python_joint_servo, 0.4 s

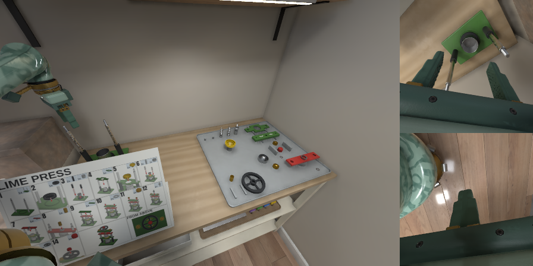R joints -7 13 -26 42 -2 -19 -3, 151 -289 466, 19 -5 -98, 66 -73 17, 0. L joints 115 83 -94 69 135 -133 21, 378 650 1131, 0 0 -100, 21 98 0, 69. Torso joints 367. Base. Head 20 38. Camera 137 30 1417, 74 27 -61, 34 -94 0
right.servo_j([-0.124, 0.229, -0.455, 0.736, -0.033, -0.332, -0.046])
right.gripper.move(0.000)
left.servo_j([2.001, 1.454, -1.633, 1.198, 2.359, -2.324, 0.375])
left.gripper.move(0.069)
torso.move(0.367)
base.move(0.000, 0.000, 0.000)
head.move(0.348, 0.662)

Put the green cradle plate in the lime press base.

left.servo_j([1.958, 1.496, -1.659, 1.304, 2.323, -2.223, 0.908])
